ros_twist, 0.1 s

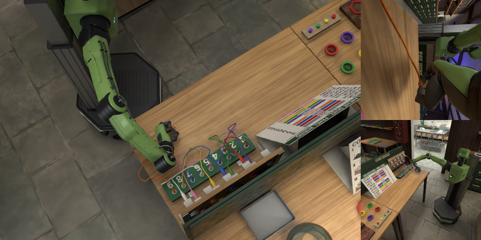R 373 -491 862, 55 59 -59, -70 71 6, 1, tips 18 35 106, 19 58 108, 7 45 62, -10 43 55. Base. Camera 481 -1100 2512, -4 36 -93, 100 -3 -6

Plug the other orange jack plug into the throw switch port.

twist: {linear: {x: 0.066, y: 0.019, z: 0.129}, angular: {x: 0.21, y: 0.33, z: -0.52}}
gripper: {position: 0.000}
thumb: {thumb_x: -0.007, thumb_y: -0.021, thumb_z: 0.010}
index: {index_x: -0.004, index_y: 0.028, index_z: 0.019}
middle: {middle_x: 0.000, middle_y: 0.000, middle_z: 0.000}
ring: {ring_x: 0.000, ring_y: 0.000, ring_z: 0.000}
cmd_vel: {linear: {x: 0.000, y: 0.000}, angular: {z: 0.00}}
